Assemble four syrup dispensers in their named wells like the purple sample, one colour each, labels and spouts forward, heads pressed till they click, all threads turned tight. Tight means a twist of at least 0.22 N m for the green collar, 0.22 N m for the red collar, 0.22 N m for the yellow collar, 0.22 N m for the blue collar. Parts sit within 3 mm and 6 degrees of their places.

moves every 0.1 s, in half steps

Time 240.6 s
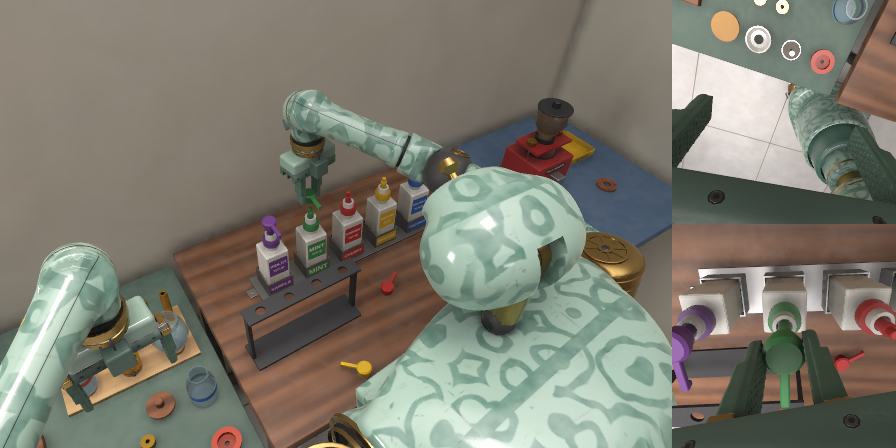C545 R489691461500600500573500568030e555650433 L432668339500600500579500561110e426632270

hold
R505510495
R506518490500498500500
R504522493
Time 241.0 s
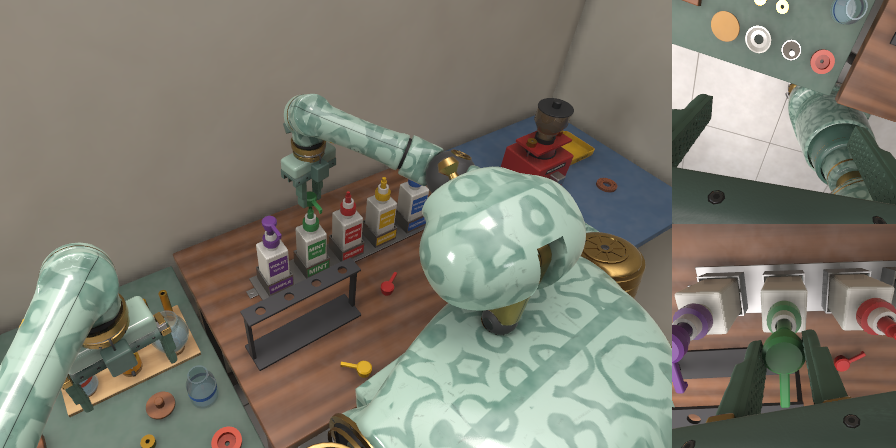C545 R490693460500600500573500569030e556652434 L432668339500600500579500561110e426632270

R501522496
R500522498
R502522500
R502524500
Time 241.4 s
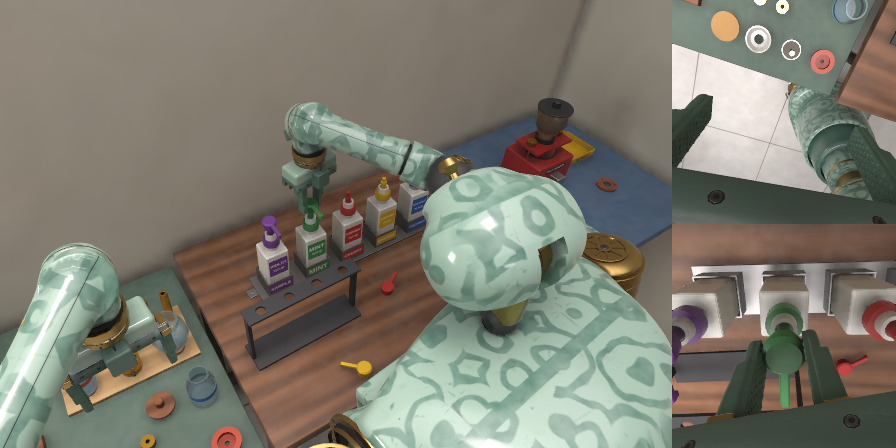C545 R490697459500600501573500569030e556654434 L432668339500600500579500561110e426632270

R500528500498500500500
R502532500
R502536500
hold
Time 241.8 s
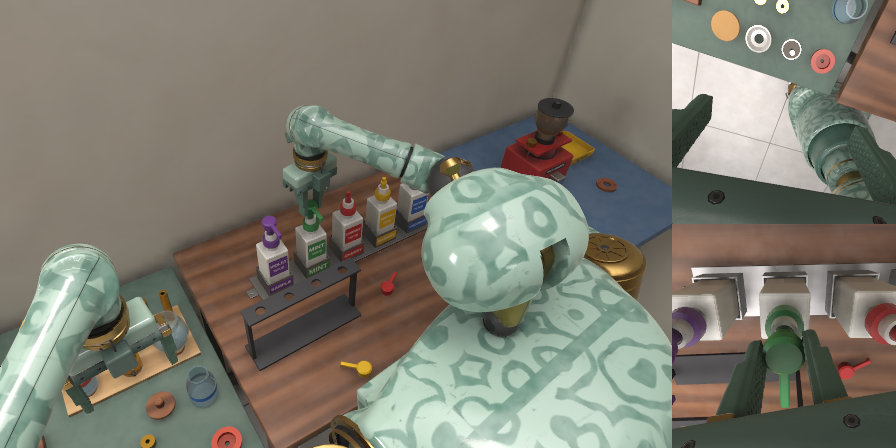C545 R490699459499600500572500569030e557656434 L432668339500600500579500561110e426632270

R502526500
R502514500
R501500498
R501492498
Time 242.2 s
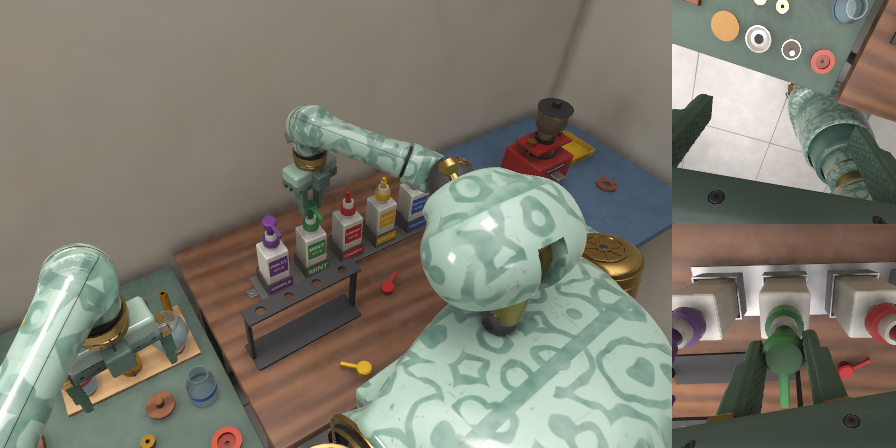C545 R490699459500600500573500569030e557655434 L432668339500600500579500561110e426632270

R501484498
R502484500
hold
hold
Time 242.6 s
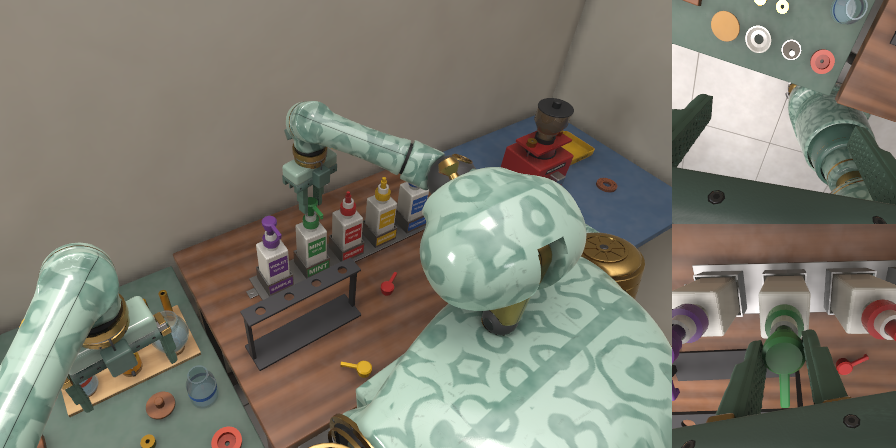C545 R490697459500600500573500569030e557654434 L432668339500600500579500561110e426632270

hold
R500498498
R500502498
R500512500
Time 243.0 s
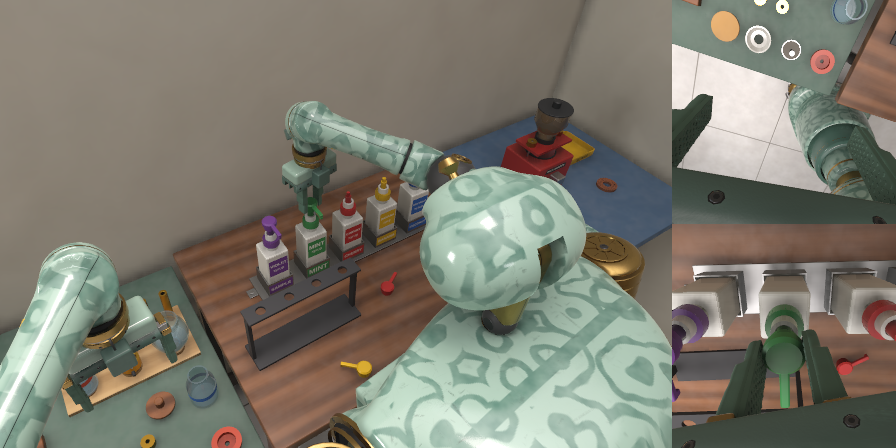C545 R490697459500600500573500569030e556654434 L432668339500600500579500561110e426632270

R502514500
hold
hold
R500500500500500500522
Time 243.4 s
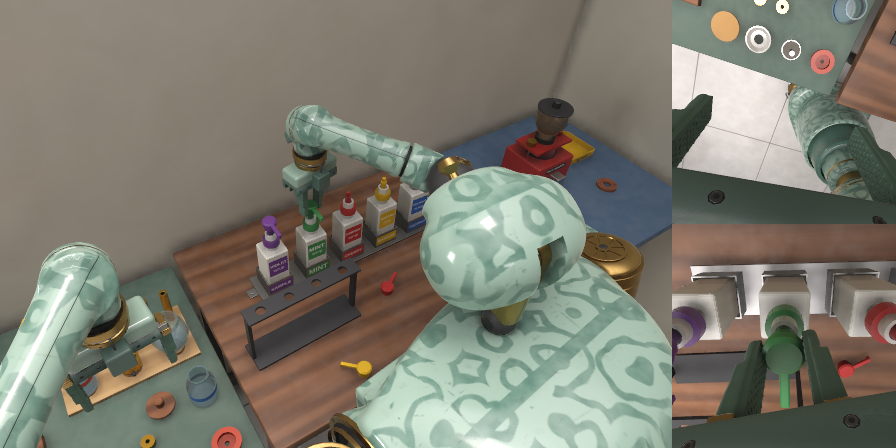C545 R490699459500600500573500569030e557655434 L432668339500600500579500561110e426632270

hold
hold
hold
R501496498
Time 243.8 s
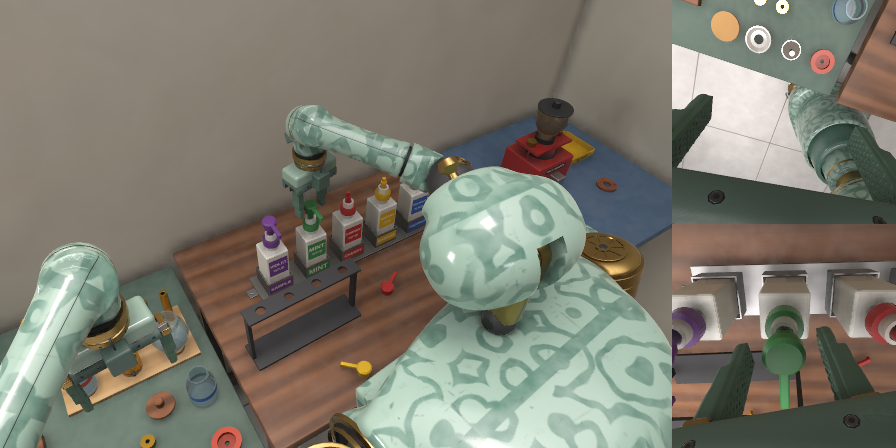C545 R490699459500600500573500569052e557655434 L432668339500600500579500561110e426632270

R503478497500496500500
R511460495500490500500
R539456484500474500500
R573466470500454500500
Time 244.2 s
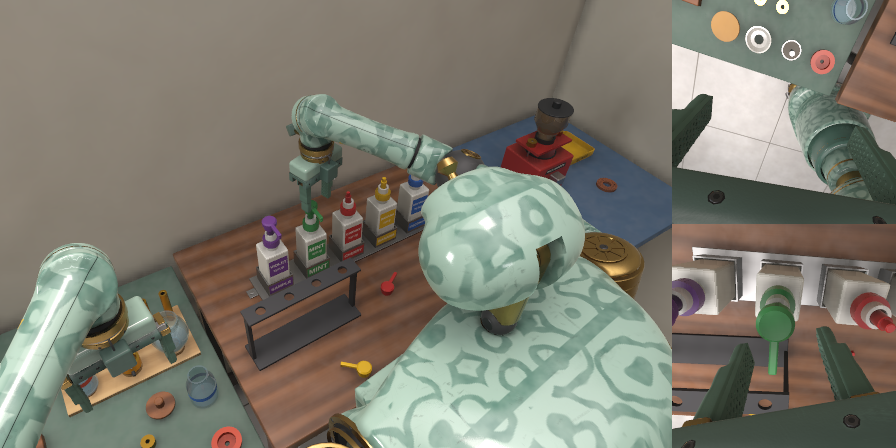C545 R495691457500600500562500579052e561653436 L432668339501600500579500561110e426632270

R599498459500434500500
R610532453500418498500e612556520
R608558453500408498500
R601574457500404498500
